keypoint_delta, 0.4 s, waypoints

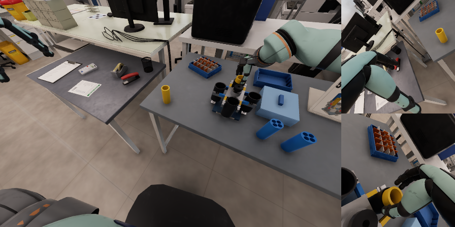R 279 313 410, 1 100 2, 13 -2 99, 48, tips 12 9 105, 18 69 105, 3 69 105. L -315 116 232, 0 100 0, -26 0 -96, 81, tips 13 10 103, 18 -89 104, 3 -90 105. Base. Camera 439, -4 80 59, 100 5 0

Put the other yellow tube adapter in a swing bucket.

R437471499499501494500500505t500497500i500503500m500504500 L499500500501500500501500500 B500500500
